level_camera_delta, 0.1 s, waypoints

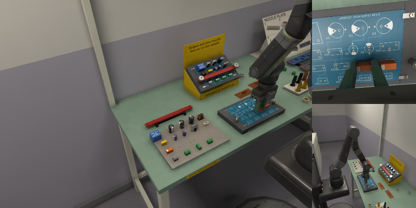R 440 664 774, 0 100 0, 89 0 46, 28. Base. Camera 693, -5 61 79, 100 8 0

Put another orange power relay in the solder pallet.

R500500500500500500505 B500500500
